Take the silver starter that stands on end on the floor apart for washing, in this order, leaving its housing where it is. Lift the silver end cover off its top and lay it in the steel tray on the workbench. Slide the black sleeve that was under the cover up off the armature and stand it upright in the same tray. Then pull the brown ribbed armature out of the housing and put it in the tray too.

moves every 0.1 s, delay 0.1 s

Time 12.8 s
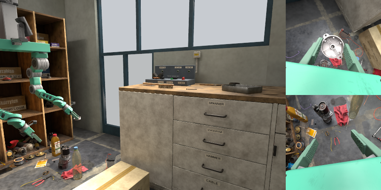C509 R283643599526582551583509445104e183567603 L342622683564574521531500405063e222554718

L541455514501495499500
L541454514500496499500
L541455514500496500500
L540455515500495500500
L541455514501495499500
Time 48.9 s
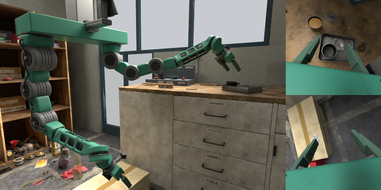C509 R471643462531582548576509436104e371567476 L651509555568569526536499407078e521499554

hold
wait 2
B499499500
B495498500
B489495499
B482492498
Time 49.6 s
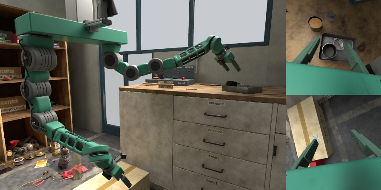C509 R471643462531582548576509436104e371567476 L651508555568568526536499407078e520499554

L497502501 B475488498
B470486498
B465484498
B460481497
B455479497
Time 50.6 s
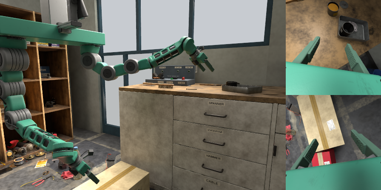C509 R426644472532582547575509434104e327567488 L608509561569569524534499406078e478499563

B434470495
B433469495
B432468495
B432468495
B431468495
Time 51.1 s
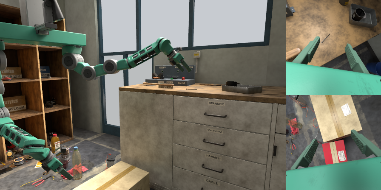C509 R388644481533582547574509433104e289567499 L572509567569569523532499405078e442499571

B432469495
B434470496
B436470496
B438471496
B441473495
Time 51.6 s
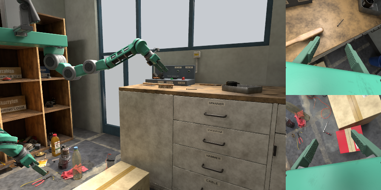C509 R349644491534582546573509432104e251567510 L534509574569569522531500405078e405499580

B444474496
B448476496
B452478497
B457480497
B462482497
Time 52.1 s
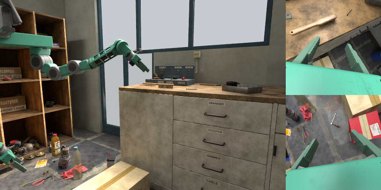C509 R318644499534582546572509431104e220567520 L504509579570569521529500404078e375499587

B467485497
B474488498
B479490499
B485493499
B491496499
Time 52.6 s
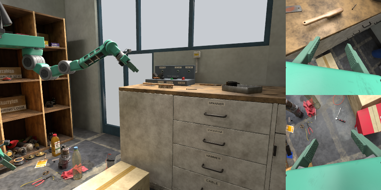C509 R300644504535582545571509430104e203567526 L487509583570569520528500404078e358499592

hold
hold
hold
hold
hold
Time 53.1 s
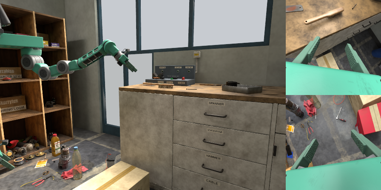C509 R299643505535582545571509430104e200567527 L486508583570568520528499404078e356499593

hold
hold
hold
L490508505500498500497
L479518511500495500500
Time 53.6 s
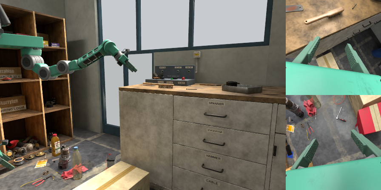C509 R298643505535582545571509430104e200567527 L485509583570569520528499404078e356499593

L466531517500493500500
L459535521500491500500
L456539523500490501500
L456538524500489501500
L456538524500490501500
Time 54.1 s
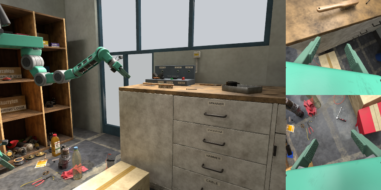C509 R298644505535582545571509430104e200567527 L470522591567569528539499408075e345519595

L455538524500490500500
L455538523500489500500
L455539523500489501500
L456538523500489501500
L455538524500490501500
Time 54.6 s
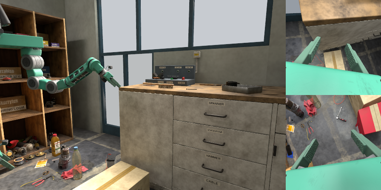C509 R298644505535582545571509430104e200567527 L449540602562569538554499416075e327538600

L455538524500490500500
L454539524500489500500
L454539523500489501500
L455539523500489501500
L455539523500490501500
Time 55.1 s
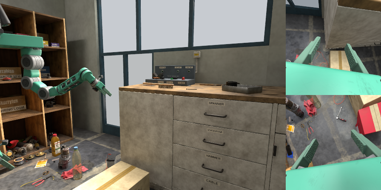C509 R298644505535582545571509430104e200567527 L427558614554569548567499426075e308550605

L455539523500490500500
L454539523500490500500
L454538523500489501500
L455538523500489501500
L456537522500490500500
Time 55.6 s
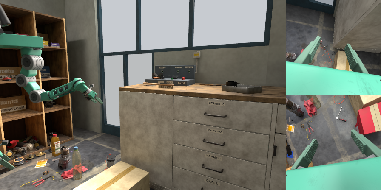C509 R298643505535582545571509430104e200567527 L405577625545570556578499438075e287556610

L455538522500490500500
L454538522500490501500
L455538522500490501500
L455538522500490501500
L456537521500490500500
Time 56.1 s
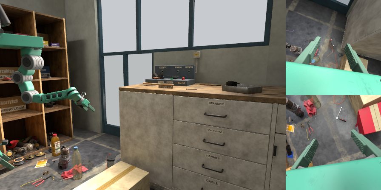C509 R298643505535582545571509430104e200567527 L383595636535570562588499452075e269558614

L454538521500490500500
L455538521500490500500
L454538522500490501500
L455537521500490501500
L455538521500490500500
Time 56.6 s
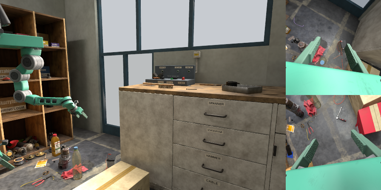C509 R298643505535582545571509430104e200567527 L361614646524570567595499467075e253556615

L455538521500490500500
L454538521500490500500
L454538521500490501500
L456539520500491500500
L458540519500491500500
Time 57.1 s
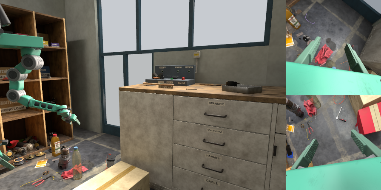C509 R298643505535582545571509430104e200567527 L339632657512570570599500484075e244553611

L459542519500491500500
L461543518500491500500
L462545517500492500500
L465547515500493500500
L467551514500493500500
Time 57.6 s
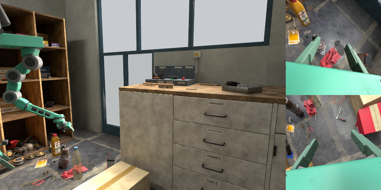C509 R298643505535582545571509430104e200567527 L320653666501570571600500499075e244555600

L474553512500494500500
L480553510500495500500
L488547506
L493539503
L498523501
